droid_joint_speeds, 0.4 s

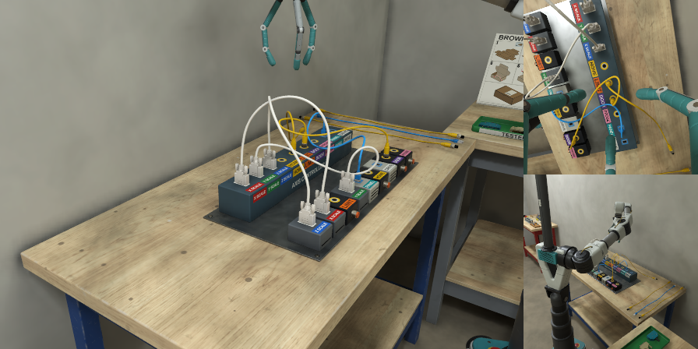R joints 110 15 -101 40 -73 100 -89, 692 -101 310, -1 4 -100, 40 -92 -4, 80, tips 0 -46 200, 41 23 200, -40 23 200. Torso joints 374. Base. Camera 504 1045 532, 20 -89 -41, -97 -22 0

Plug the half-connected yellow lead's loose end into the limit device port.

[0.00, 0.01, 0.00, 0.01, 0.00, 0.00, 0.00, 0.54, 0.000, 0.000, 0.000, 0.000, 0.000, 0.000, 0.000, 0.000, 0.000, 0.000, 0.143, 0.205, -0.348]
